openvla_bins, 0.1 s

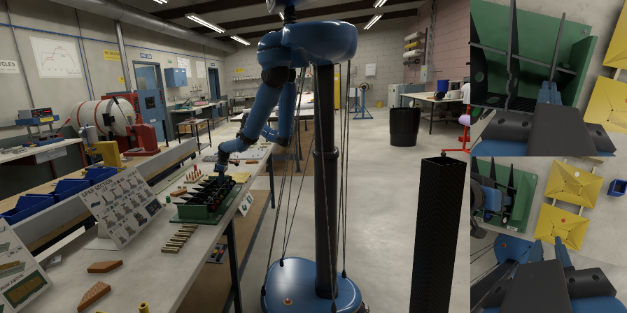R 28 -42 1881, -25 95 19, -17 -23 96, 26. L -91 159 1763, -11 95 30, 27 -26 93, 4. Base. Camera 1434, -9 -96 -25

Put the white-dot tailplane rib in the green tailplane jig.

128 128 128 128 128 128 97 128 128 128 128 128 127 72 128 128 128
